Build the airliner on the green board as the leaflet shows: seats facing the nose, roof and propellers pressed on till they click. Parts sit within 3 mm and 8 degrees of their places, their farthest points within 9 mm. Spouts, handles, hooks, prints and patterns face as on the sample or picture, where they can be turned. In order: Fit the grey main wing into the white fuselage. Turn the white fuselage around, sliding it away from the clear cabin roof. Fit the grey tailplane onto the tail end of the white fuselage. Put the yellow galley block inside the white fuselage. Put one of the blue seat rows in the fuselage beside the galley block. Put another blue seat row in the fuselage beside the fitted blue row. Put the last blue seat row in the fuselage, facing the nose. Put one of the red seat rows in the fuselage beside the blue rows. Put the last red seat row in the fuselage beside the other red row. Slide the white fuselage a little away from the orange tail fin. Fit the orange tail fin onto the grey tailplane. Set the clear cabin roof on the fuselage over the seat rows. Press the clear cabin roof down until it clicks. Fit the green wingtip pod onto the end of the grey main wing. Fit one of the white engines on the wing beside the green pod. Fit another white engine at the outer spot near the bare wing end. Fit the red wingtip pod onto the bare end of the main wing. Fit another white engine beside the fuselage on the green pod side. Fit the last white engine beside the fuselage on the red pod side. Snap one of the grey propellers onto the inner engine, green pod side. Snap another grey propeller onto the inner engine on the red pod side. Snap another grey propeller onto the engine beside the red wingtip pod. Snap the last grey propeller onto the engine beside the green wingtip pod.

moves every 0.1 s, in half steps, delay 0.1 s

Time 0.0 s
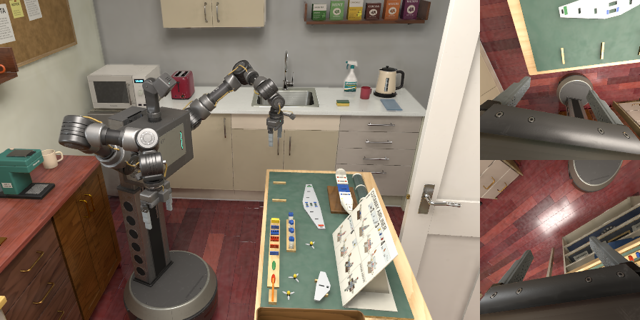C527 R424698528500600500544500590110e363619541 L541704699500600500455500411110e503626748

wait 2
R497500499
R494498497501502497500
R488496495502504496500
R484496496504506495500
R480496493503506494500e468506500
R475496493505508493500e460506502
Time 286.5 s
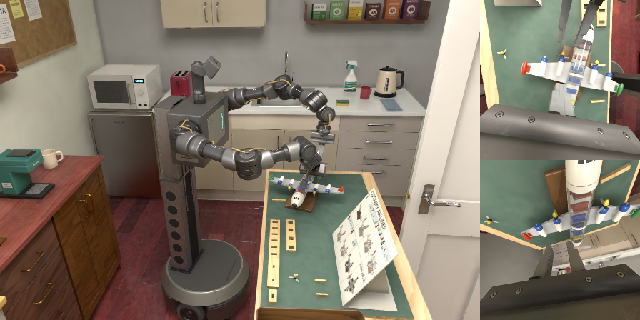C527 R583718637525574562407500537027e505670579 L592708658489596473407500537000e554639724

R503488505 L499492498
hold
hold
hold
hold
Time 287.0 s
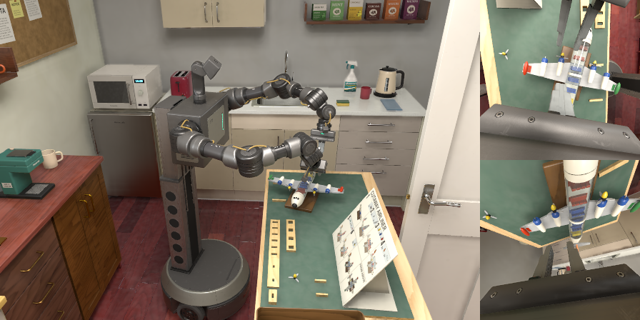C527 R583718637525574562407500537027e506669580 L592708658489596473407500537000e553638723

B500500501
B500500509
B500500524
R500500504 L502500503 B500500540
R502500508 L503500510 B500500553
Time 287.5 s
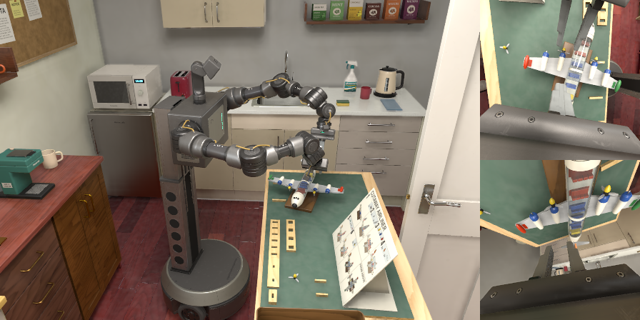C527 R588718650519574564404500529027e514669584 L595708671492596473404500529000e552638731

R503500510 B500500562
B500500566
B500500567
L497498499 B500500561
B500500552
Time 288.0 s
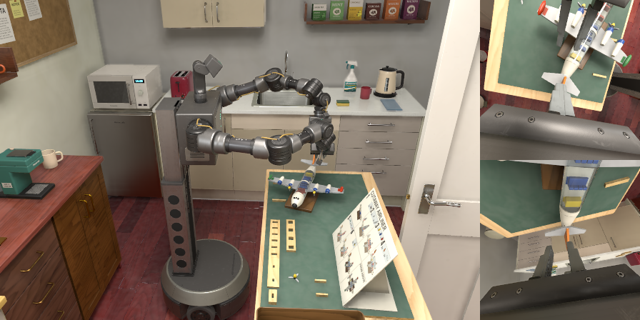C527 R597718687505574567400500507027e541669608 L599708709498596471400500507000e542638759

B500500540
R498500497 L500500496 B500500524
R499500494
R499500491 L499500491
hold
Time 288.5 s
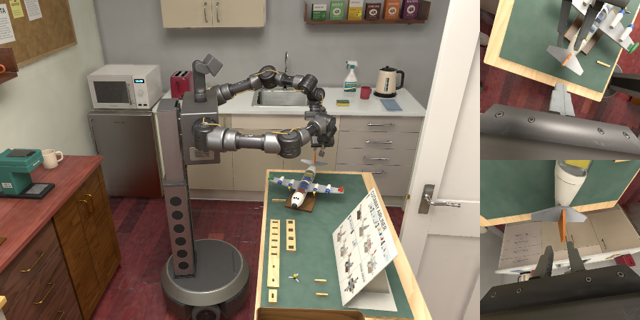C527 R598718699499574567400500499027e548670616 L598708722500596471400500498000e538638767

hold
hold
R504500484496492486500 L499500503
R513502458494484469500
R524504426489472449500
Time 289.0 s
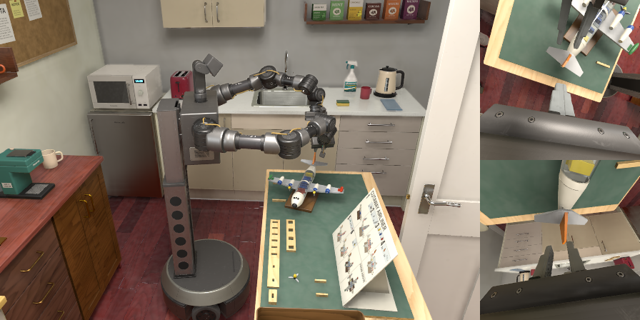C527 R600718694505576565401514491027e547669613 L598708721500596471400500499000e538638767

R530508404483464434500
R535514392476456426500
R537520388469454423500
R540526389464452426500
R541532386460452426500
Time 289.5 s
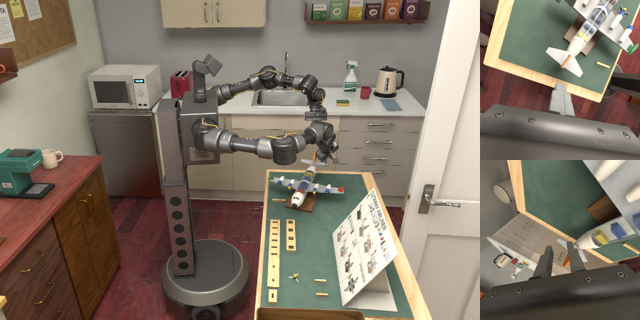C527 R608722670529579554432557453027e539667594 L598708721500596471400500499000e538638767

R543538387454452429500
R543544387452452433500e463504445
R544550389445454437500
R547556390442456439500
R551568392437456444500
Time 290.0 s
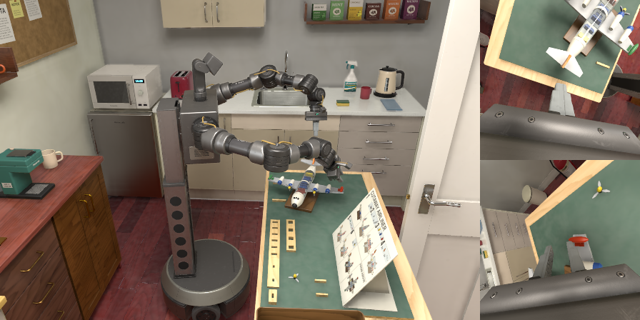C527 R619734642554575537493548413027e530669582 L598708721500596471400500499000e538638767

R556574396438458448500
R559578410442466455500
R559578431449474465500
R553562464466484478500
R542542492485492490500
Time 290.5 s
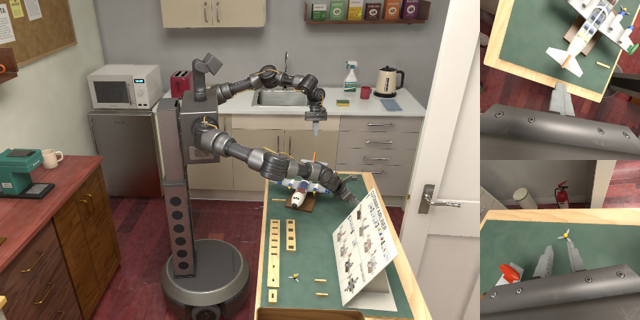C527 R634753621571567522529501404027e531679583 L598708721500596471400500499000e538638767

R524522505
hold
hold
R498500501
hold
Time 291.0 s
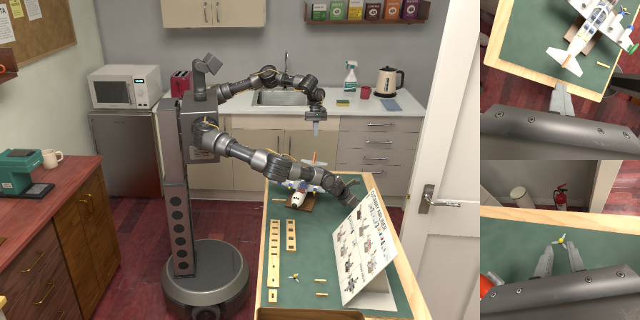C527 R636755622571567522529500404027e533681586 L598708721500596471400500499000e538638767

R506506503
R517514506
R527524510
R534530510
R534530510
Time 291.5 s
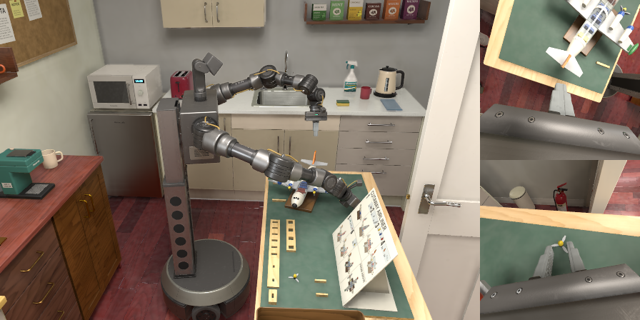C527 R641759623571567522529500404027e537685593 L598708721500596471400500499000e538638767

R527524507
R516514504499502498500
R505506501
hold
hold
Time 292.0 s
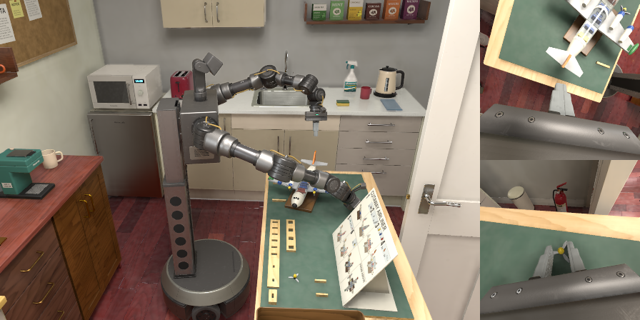C527 R644762624571567521528500404027e539688598 L598708721500596471400500499000e538638767

R500500500500500500473
hold
hold
hold
hold
hold
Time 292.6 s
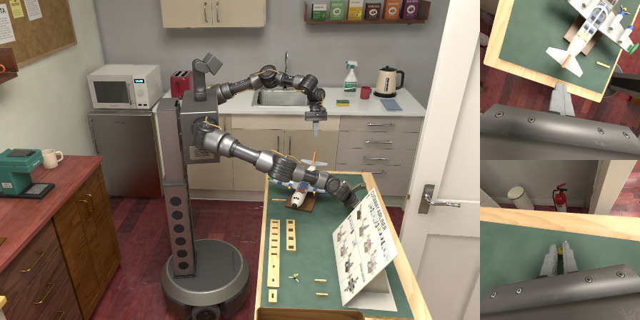C527 R644763624571567521528500404011e539688598 L598708721500596471400500499000e538638767

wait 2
R498478501
R495456499499500503500
R470436492500498507500
R438430485501494513500
R406432473501492522500
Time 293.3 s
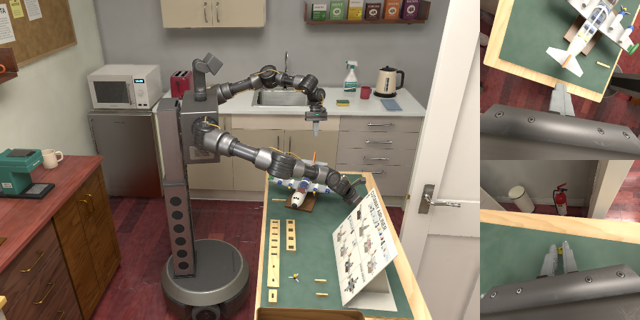C527 R639752623568570522530501404011e536679590 L598708721500596471400500499000e538638767

R382442469503490529500
R367456466502488531500
R362466464501486534500e434446430 Le500500500
R359474464501486534500e433454437
R359478464501488534500e437464446
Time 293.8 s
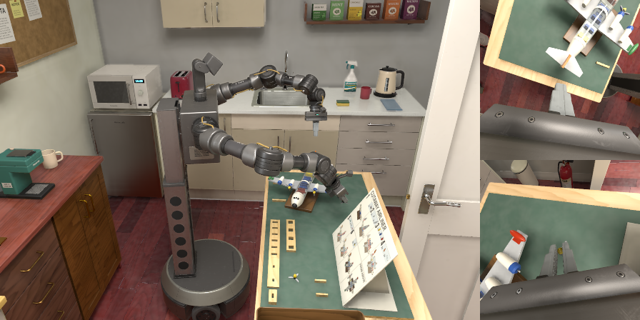C527 R608741615547583528537510408011e520665571 L598708721500596471400500499000e538638767

R362482464501488534500e438470453
R374484466502490531500
R399492473501492525500
R429494481501494518500
R463498492500496512500
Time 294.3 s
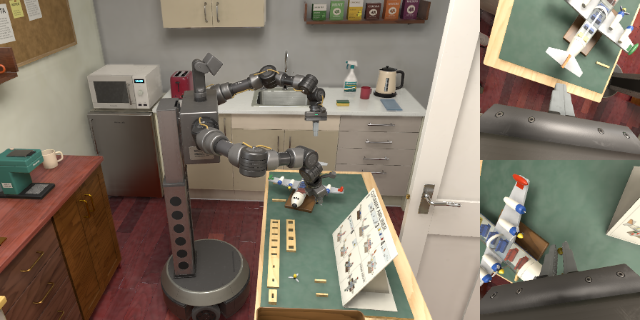C527 R580737607526591532541520411011e507661562 L598708721500596471400500499000e538638767

R486500496
hold
hold
R498500501
B500500497
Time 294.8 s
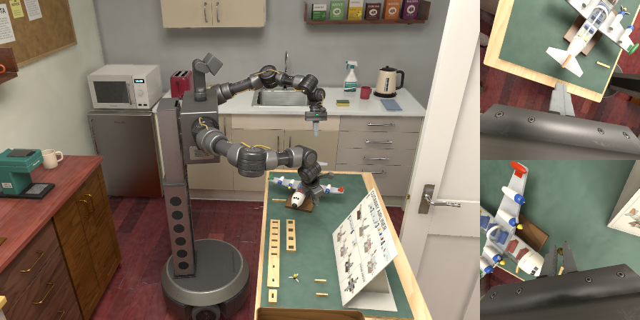C527 R579737607523592532541521411011e507660561 L598708721500596471400500499000e538638767

B500500488
B500500475
R498500497 B500500463
L499498494 B500500452
R497500495 L499498494 B500500442
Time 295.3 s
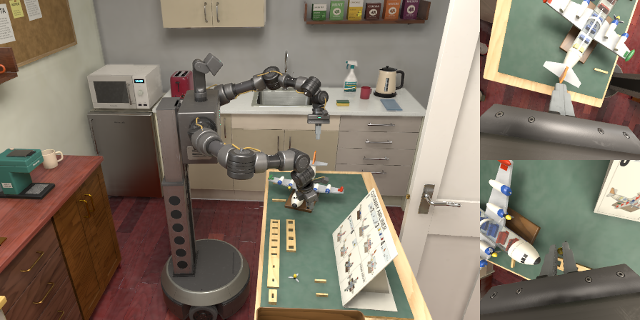C527 R565737589527592528529520406011e491660555 L599708700496596471401500512000e544638756

B500500434
L499500498 B500500430
B500500427
B500500426
R497500499 L498498501 B500500427
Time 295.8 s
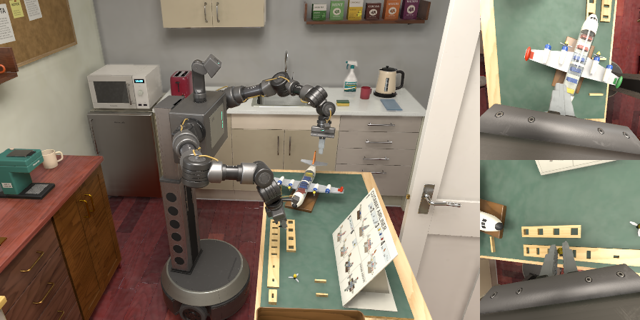C527 R532737561533592521505521402011e448660545 L592708659490596473407500536000e553638724

B500500431
B500500435
R502498503 B500500443
L502500503 B500500453
B500500465
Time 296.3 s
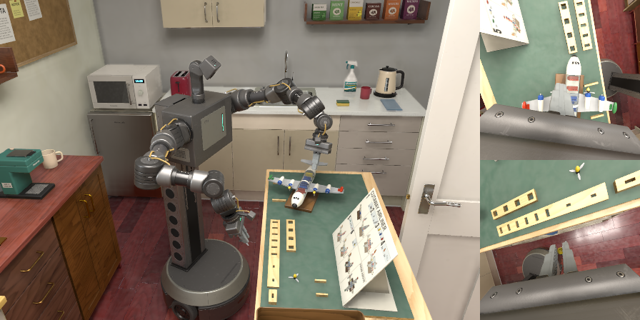C527 R495737542538592513482521404011e410661547 L577708624484596476417500556000e554638697

R504498502 B500500478
L503500505 B500500490
R505498504
R504500502 L505500504
L501500502
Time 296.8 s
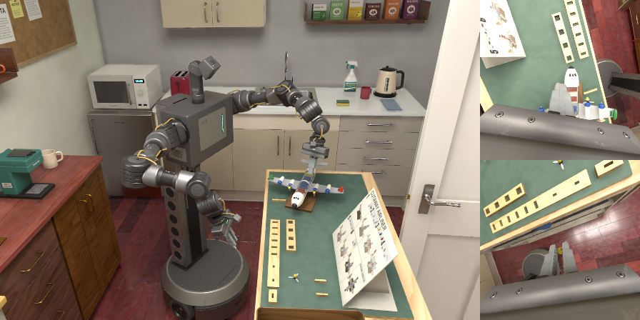C527 R489737540538592511478520405011e404660548 L574708619483596477420500560000e554638692

hold
hold
hold
hold
R515496514504506500500 L514504517502496499500
R535494528509512499500 L530510536503494498500
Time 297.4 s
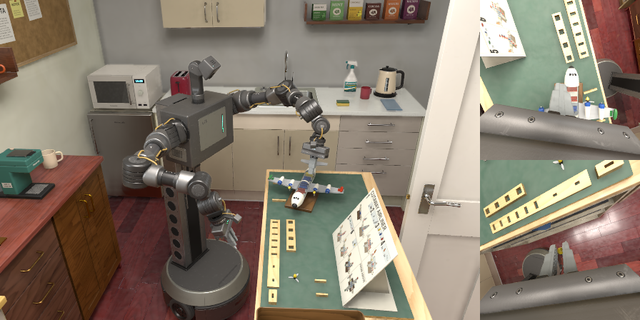C527 R490737541538592512477522405011e405660548 L574708620483596477419500559000e555638693

R561488550515520498500 L554520561505488497500
R584484569521526497500 L573530582508484498500
R599482584526532497500 L584540597510480497500
R606482587529534497500 L586546601509480495500
R609482589530536496500e582504506 L586558601509480495500
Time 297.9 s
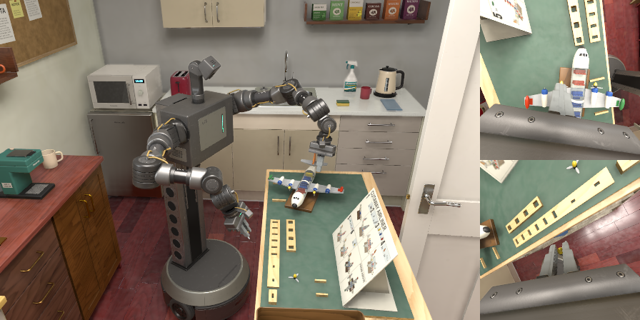C527 R508734555543589518459536416011e419661547 L590715637488597481413499549000e565641706

R607482589531534498500e581502509 L579568593509482495500
R607482589531534498500 L565580573507484496500
R608484590534534499500 L548588555505488497500
R609484589535534501500 L526580529502494496500
R607486589533532502500 L509562511
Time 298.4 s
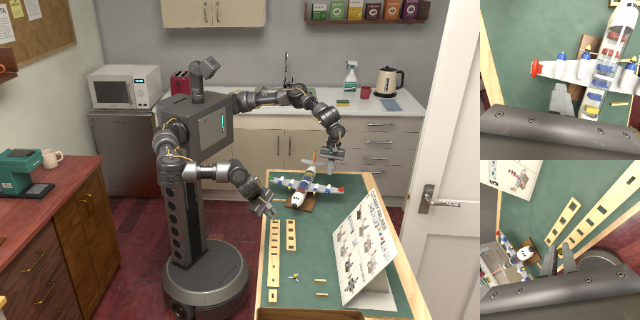C527 R535730577550582528439556445011e441664551 L606733656493599485407499537000e573652715

R607486589534532503500 L500532500
R605488590534532503500e591520537
R606488591534530503500e592520544
R605490590534528503500 L498500501
R608494590535528505500
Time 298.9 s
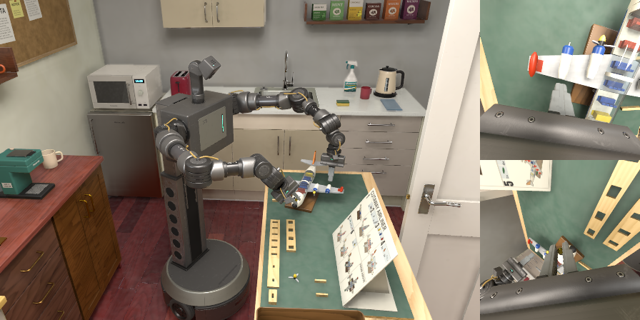C527 R562727600556574537426565481011e465670562 L606739656494599485407500537000e573655715

R607498589536528507500
R606500591536528507500
R602506589534526506500
R593518585532522507500
R579528572526518506500
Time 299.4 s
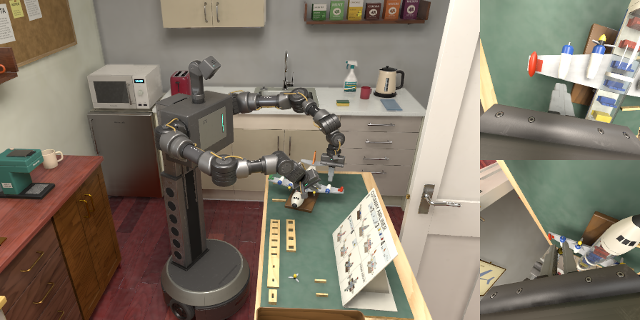C527 R588727622561565545422560518011e486679581 L606740656494599485407500537000e573655715

R552536551516512504500
R528540528507506500500
R508526509
hold
hold
